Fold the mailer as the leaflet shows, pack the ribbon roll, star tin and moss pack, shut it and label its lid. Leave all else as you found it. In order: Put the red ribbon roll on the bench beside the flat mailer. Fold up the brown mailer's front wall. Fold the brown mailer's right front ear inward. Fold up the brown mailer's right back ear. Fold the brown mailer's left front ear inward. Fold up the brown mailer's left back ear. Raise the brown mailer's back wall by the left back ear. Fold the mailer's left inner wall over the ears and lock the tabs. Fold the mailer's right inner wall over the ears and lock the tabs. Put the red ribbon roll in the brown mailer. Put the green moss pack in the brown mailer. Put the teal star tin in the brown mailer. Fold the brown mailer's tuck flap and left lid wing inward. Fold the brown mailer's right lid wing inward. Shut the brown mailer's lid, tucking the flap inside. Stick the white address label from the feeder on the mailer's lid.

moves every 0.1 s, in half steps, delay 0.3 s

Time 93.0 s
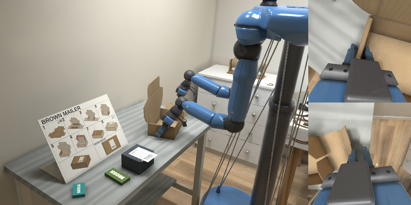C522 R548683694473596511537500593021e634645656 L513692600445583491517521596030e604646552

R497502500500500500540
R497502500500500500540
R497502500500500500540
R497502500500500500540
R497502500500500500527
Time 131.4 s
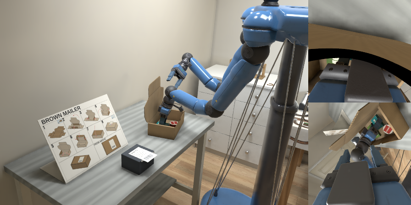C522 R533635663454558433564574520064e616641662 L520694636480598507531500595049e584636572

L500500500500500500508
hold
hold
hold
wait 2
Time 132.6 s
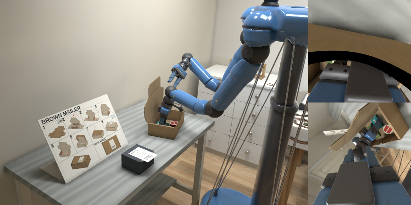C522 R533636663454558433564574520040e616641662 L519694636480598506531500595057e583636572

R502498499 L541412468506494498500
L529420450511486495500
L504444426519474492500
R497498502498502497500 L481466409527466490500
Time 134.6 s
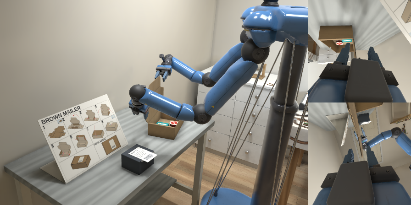C522 R514628662473534410595495469040e595629673 L486656590506577563407481532057e560630545

hold
hold
R502498499
hold
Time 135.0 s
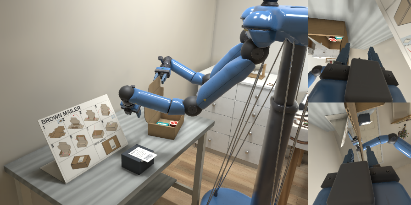C522 R512630658472534410595496469040e595630671 L478658596510576565406487531057e551623548

L499500503
hold
R502498499
hold
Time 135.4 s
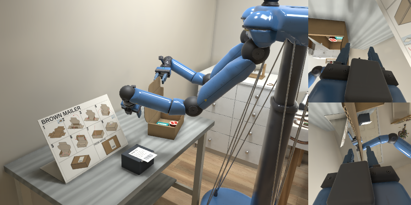C522 R512630657472534410595496469040e595630671 L479658596510576565406486531057e552624548

hold
hold
R500500500500500500460 L500502512501500497523
L501502523502500496500
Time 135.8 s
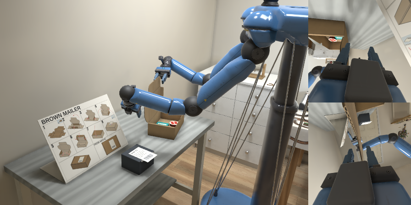C522 R512630657472534410595496469040e595630671 L479658596510576565406486531057e552624548

L502502532504500495500
L504504536503500493500
L503504522
L500500507
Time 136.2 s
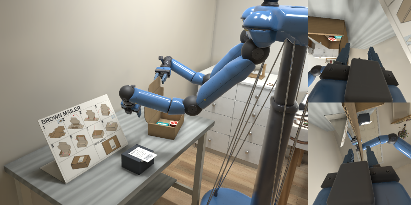C522 R512630657472534410595496469040e595630671 L479658599511575565406487531058e551623549

hold
L505498497502500499500
L530500488504500495500
L556502480507502493500
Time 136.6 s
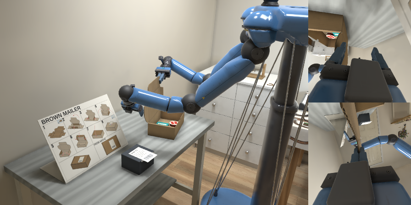C522 R512630658472534410595496469006e595630671 L479659604513574566405490530080e550622551

L570504490510502489500
L571504506512502485500
L563504531515502486500
L551502553513500487500
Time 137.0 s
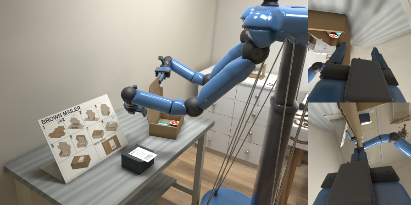C522 R512630657473534410595496469006e595630671 L485659601516572568405491531080e555626549

L534502564511500491500
L518502565510500493500
L508500557508498495500
L503498546506498498500
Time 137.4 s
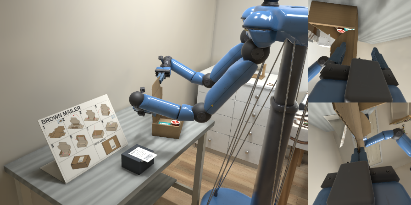C522 R513630658474534410595496470006e595630671 L499660606523563574405498531080e563632549

L502500525
hold
hold
hold
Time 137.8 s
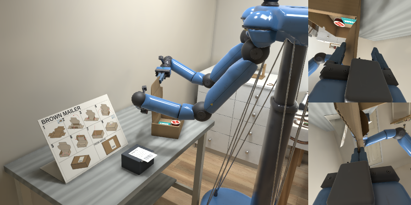C522 R513630658473534410595496470006e595630671 L502660618525558577405500531080e564632553

hold
L516500499502492499460
L531500496502484499460
L527500497500488500460
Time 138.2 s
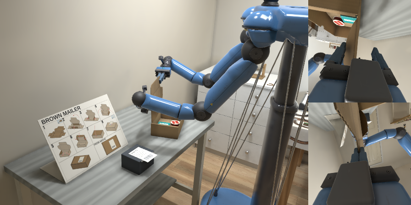C522 R512630658473534410595496469006e595630671 L502660619525558578405500531080e564632553

hold
hold
L498500501500500500460
L498500501500500500460
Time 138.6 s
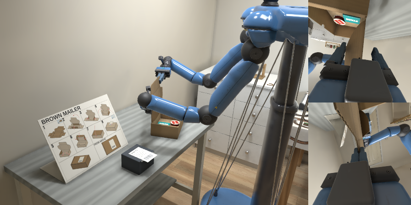C522 R512630658473534410595496469006e595630671 L506660619519557580403500524080e571636551

R503500501502500506500 L500498500500500500490
R512502500509496532500 L502498499500500500473
R519504500518494560500
R522508497522492574500
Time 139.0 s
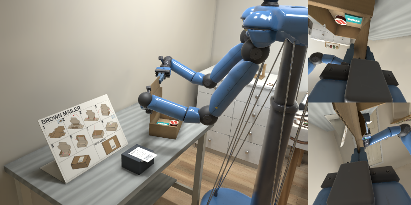C522 R512630657473534410595496470006e595630671 L506660619519557580403500524027e571636551

R522512497523492578500
R518516498521496580500
R513520498521500580500
R511522498521502580500
